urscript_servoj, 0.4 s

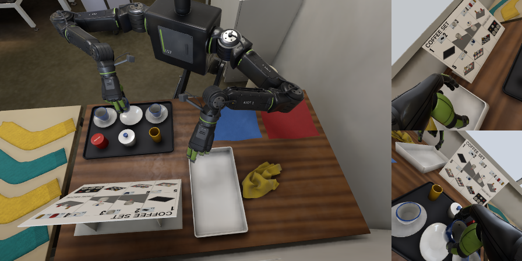R joints 92 58 -85 133 -111 66 -134, 401 -126 131, 0 1 -100, 83 56 1, 46, tips 15 13 124, 24 72 126, 6 76 125, -10 42 56, -22 41 51. L joints 78 66 -64 122 63 -85 55, 464 266 160, 0 0 -100, -100 -3 0, 70, tips 15 -4 125, 24 -89 126, 6 -90 125, -10 -40 66, -21 -39 60. Torso joints 319. Base. Camera 690 359 802, -41 -18 -90, -42 91 1
servoj([1.5977, 1.0048, -1.4864, 2.3141, -1.9377, 1.1540, -2.3435]) # right
rq_move(134) # right
set_thumb([0.015, 0.013, 0.124]) # right
set_index([0.024, 0.072, 0.126]) # right
set_middle([0.006, 0.076, 0.125]) # right
set_ring([-0.010, 0.042, 0.056]) # right
set_little([-0.022, 0.041, 0.051]) # right
servoj([1.3605, 1.1438, -1.1085, 2.1365, 1.1073, -1.4819, 0.9643]) # left
rq_move(68) # left
set_thumb([0.015, -0.004, 0.125]) # left
set_index([0.024, -0.089, 0.126]) # left
set_middle([0.006, -0.090, 0.125]) # left
set_ring([-0.010, -0.040, 0.066]) # left
set_little([-0.021, -0.039, 0.060]) # left
set_torso([0.319])
set_base([0.000, 0.000, 0.0000])

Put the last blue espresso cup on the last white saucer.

servoj([1.5506, 1.0304, -1.5519, 2.3367, -2.0276, 1.0939, -2.3339]) # right
rq_move(173) # right
set_thumb([0.016, 0.030, 0.122]) # right
set_index([0.023, 0.063, 0.124]) # right
set_middle([0.006, 0.067, 0.123]) # right
set_little([-0.021, 0.041, 0.052]) # right
servoj([1.3644, 1.1428, -1.1083, 2.1352, 1.1101, -1.4846, 0.9633]) # left
set_middle([0.006, -0.091, 0.125]) # left
set_torso([0.318])
